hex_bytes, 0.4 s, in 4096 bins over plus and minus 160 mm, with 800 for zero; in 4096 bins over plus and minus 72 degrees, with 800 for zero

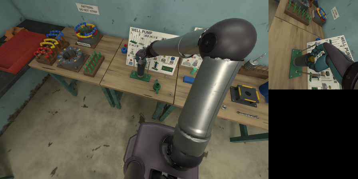R 53 607 553, 11 99 9, -69 1 73, 29, tips 15 25 124, 24 69 125, 6 69 126, -10 40 65, -22 39 59. Base. Head 17 61. Camera 778, 0 88 48, 100 0 0

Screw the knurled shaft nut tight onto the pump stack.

7EF7FB7EB7427FE2DDB318008008008008008008008008008008008008008008008017FF7FF800800
